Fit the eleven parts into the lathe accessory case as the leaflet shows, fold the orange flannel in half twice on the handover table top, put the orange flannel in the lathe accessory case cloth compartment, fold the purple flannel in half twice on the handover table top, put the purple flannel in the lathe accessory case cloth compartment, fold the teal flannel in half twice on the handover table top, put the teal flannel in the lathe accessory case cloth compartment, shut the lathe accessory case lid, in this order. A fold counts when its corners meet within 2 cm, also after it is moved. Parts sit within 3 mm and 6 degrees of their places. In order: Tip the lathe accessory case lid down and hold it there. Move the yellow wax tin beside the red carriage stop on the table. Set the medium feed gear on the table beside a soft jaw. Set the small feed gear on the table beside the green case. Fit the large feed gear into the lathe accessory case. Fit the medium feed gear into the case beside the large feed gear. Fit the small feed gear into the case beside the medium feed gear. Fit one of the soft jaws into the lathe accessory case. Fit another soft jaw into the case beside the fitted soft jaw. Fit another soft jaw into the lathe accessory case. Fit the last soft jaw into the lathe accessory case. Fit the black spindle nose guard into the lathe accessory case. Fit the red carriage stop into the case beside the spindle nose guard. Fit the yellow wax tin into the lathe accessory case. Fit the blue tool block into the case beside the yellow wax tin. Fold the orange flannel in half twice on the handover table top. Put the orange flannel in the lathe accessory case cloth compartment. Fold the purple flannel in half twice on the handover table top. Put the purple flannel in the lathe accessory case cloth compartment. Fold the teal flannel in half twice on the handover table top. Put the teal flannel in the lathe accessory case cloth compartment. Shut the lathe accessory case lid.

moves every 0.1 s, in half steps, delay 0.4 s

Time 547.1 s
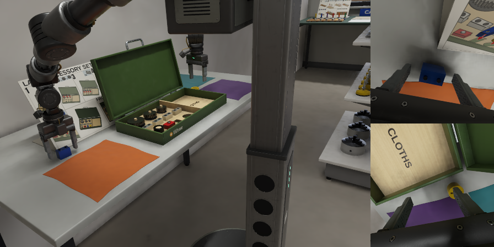C524 R511606631500600499430500572083e566510631 L381626491500600500567500574085e413520455

R492532512
R496530502
R500526500
R500524500
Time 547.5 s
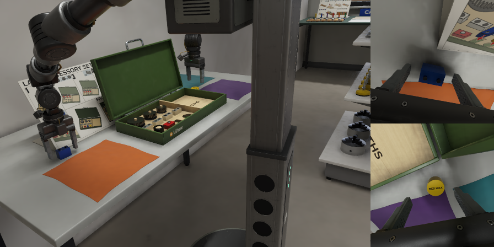C524 R508613646500600499430501571086e559514630 L381627491500600500567500574085e413520455

R500522498
R500522500
R500520500
R500518498
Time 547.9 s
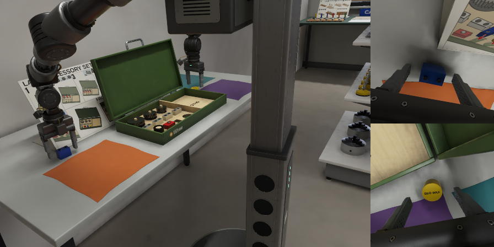C524 R507619647500600500430500571086e556518629 L381626491500600500567500574085e413520455

R500516498
R500514500
R500512500
hold
